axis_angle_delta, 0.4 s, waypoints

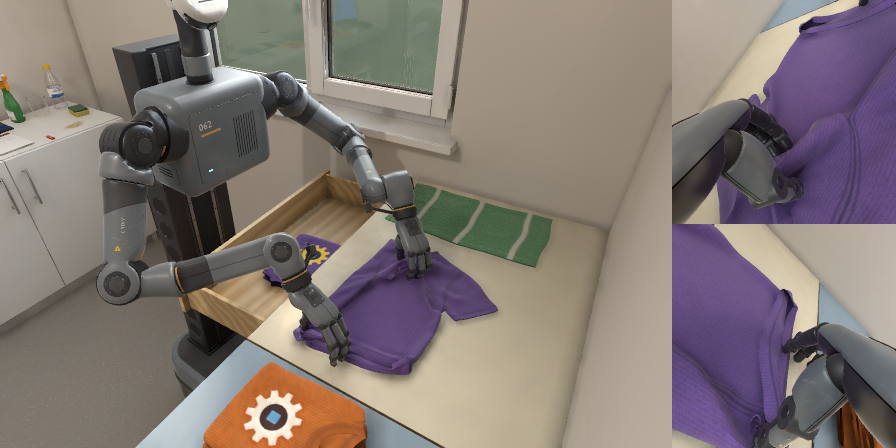R 529 -152 153, 1 -10 -100, 100 -5 1, 96, tips 18 -8 122, 29 106 123, 6 107 124, -18 107 121. L 559 165 150, 0 1 -100, -87 50 1, 36, tips 17 -19 124, 26 -71 125, 6 -71 124, -14 -66 121. Base. Camera 956 -645 911, -51 65 -57, 80 61 -2

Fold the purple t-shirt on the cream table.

right position: 0.2 -1.8 0.0; rotation: -0.34 -0.83 0.44 0.2; thumb: -0.2 0.1 0.1; index: 0.0 0.0 0.0; middle: 0.0 0.0 0.0; ring: 0.0 -0.1 0.0
left position: 0.0 0.1 -0.3; rotation: -0.61 0.41 0.67 0.1; gripper: 3.4; thumb: 0.1 -0.1 0.0; index: 0.0 0.0 0.0; middle: 0.0 0.0 0.0; ring: 0.0 0.0 0.0
